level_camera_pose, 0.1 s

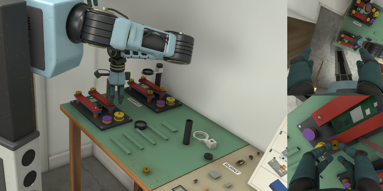R -60 684 1306, 0 100 0, -17 0 99, 13, tips 19 -15 131, 19 14 131, -19 14 131, -19 -13 131. L -231 321 1449, 0 100 0, 86 0 -50, 112, tips 19 66 131, 19 -66 131, -19 -66 131, -19 66 131. Base. Camera 759, 4 45 89, 100 -8 0
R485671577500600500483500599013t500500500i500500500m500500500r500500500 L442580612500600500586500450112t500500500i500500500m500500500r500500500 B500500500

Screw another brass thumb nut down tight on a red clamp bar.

R485671576500600500484500599010t500505500i500502500m500495500r500505500
